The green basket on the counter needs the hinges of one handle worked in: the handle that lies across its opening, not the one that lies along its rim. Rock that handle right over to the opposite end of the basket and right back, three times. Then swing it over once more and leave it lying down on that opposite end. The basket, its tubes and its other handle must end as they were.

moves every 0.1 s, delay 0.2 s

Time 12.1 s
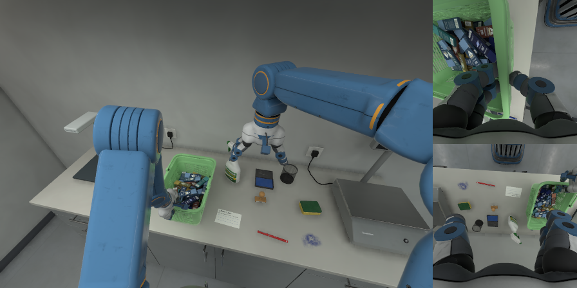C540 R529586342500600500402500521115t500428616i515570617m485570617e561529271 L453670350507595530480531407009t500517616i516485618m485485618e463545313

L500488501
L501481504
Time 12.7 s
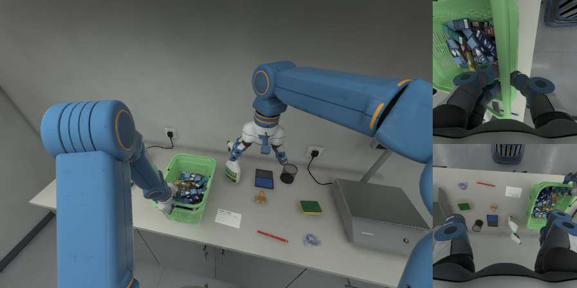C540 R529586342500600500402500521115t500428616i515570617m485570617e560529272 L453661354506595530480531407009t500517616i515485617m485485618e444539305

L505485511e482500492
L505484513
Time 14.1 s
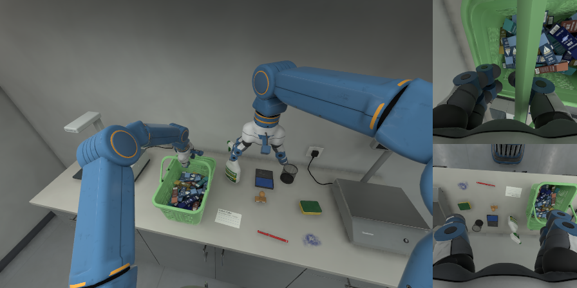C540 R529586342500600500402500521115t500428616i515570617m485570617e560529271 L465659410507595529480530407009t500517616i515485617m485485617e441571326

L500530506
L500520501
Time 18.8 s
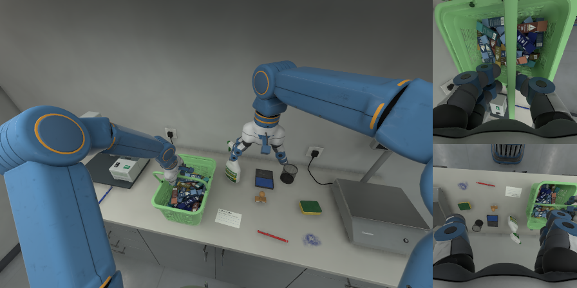C540 R529586342500600500402500521115t500428616i515570617m485570617e561529272 L459644379507595530480530407009t500516616i515485617m485485617e432547308

L510519549
L509526545
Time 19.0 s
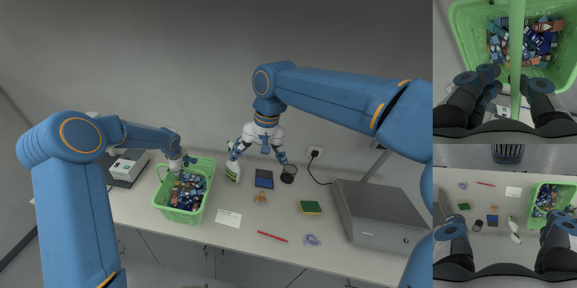C540 R529586342500600500402500521115t500428616i515570617m485570617e560529271 L461646391507595529480530407009t500516616i515485617m485485617e434555316

L509533541
L507538531
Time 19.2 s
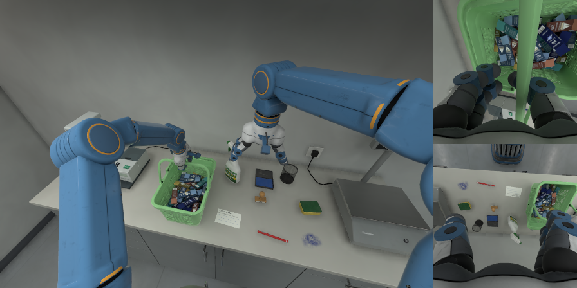C540 R529586342500600500402500521115t500428616i515570617m485570617e561529271 L464650401507595529480530407009t500516616i515485617m485485617e438564323

L504540518
L501533508
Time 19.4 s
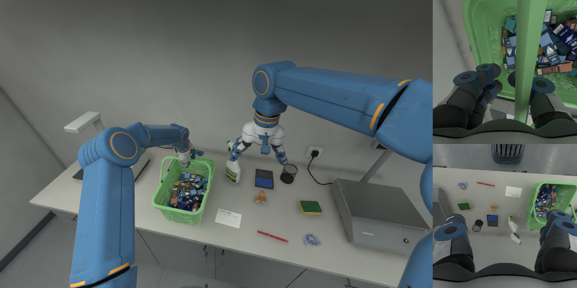C540 R529586342500600500402500521115t500428616i515570617m485570617e561529271 L465658410507595529480530407009t500516616i515485617m485485617e442575328

L499523502
L499507499e498505501
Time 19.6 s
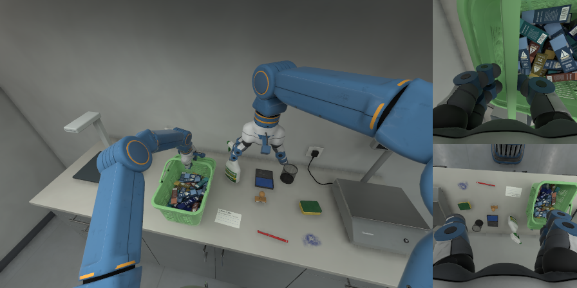C540 R529586342500600500402500521115t500428616i515570617m485570617e560529271 L466667413507595529480530407009t500516616i515485617m485485617e443581330

L500492497e495494498
L499477493
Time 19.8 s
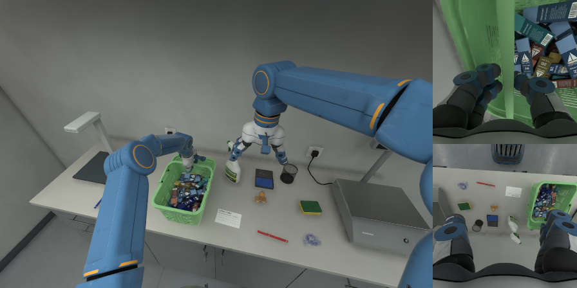C540 R529586342500600500402500521115t500428616i515570617m485570617e561529271 L466671413506595530480530407009t500516616i515485617m485485617e443583331

L497465488
L496458479
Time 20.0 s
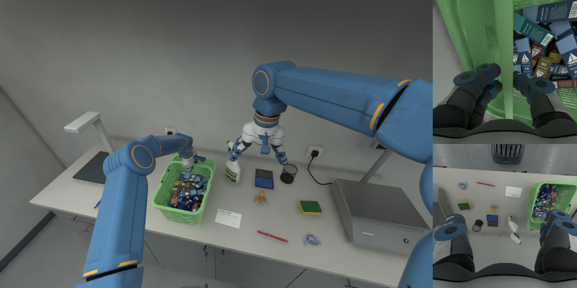C540 R529586342500600500402500521115t500428616i515570617m485570617e561529271 L466668412506595530480531407009t500516616i515485617m485485617e442579330

L494457470
L492462462
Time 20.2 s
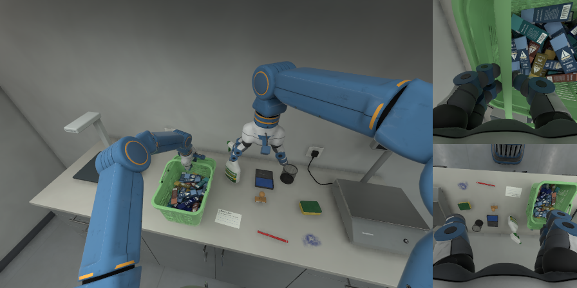C540 R529586342500600500402500521115t500428616i515570617m485570617e561529271 L465660409506595530480531407009t500516616i515485617m485485617e439570326

L490470455
L488480450
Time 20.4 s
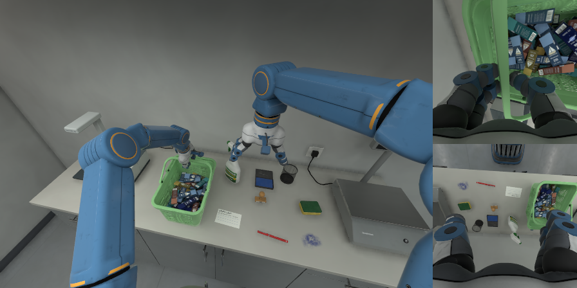C540 R529586342500600500402500521115t500428616i515570617m485570617e561529272 L463649400506595531480531407009t500516616i515485617m485485617e436560320

L488489447
L488499446
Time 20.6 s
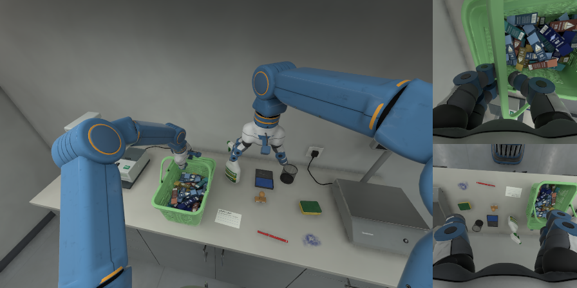C540 R529586342500600500402500521115t500428616i515570617m485570617e561529272 L462645392506595531480532407009t500516616i515485617m485485617e434550312

L488507447e492479472
L490518450e495486481
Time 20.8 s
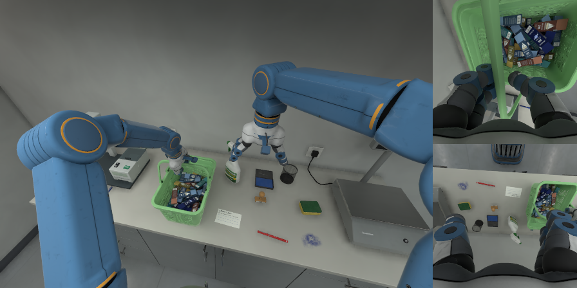C540 R529586342500600500402500521115t500428616i515570617m485570617e561529272 L458644378506595531480531407009t500516616i515485617m485485617e432544305

L490527455
L493526468
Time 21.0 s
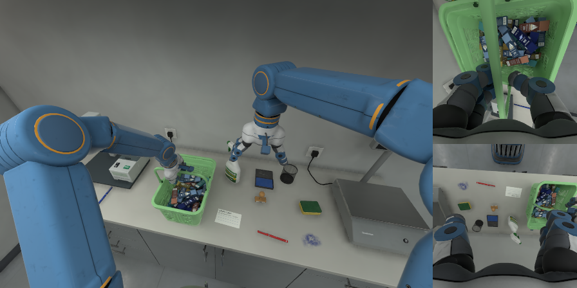C540 R529586342500600500402500521115t500428616i515570617m485570617e561529272 L456647367506595531480531407009t500516616i515485617m485485617e431540300

L497519482
L499514490
